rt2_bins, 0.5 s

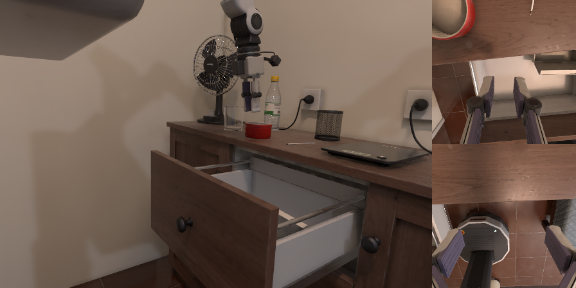R 680 -248 423, 0 0 -100, 0 -100 0, 96. L 630 349 331, 15 -2 -99, -15 -99 0, 25. Camera 94 -235 363, 57 80 -18, 82 -57 4

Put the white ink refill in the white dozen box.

0 128 128 128 128 128 128 0 200 91 94 127 117 117 205
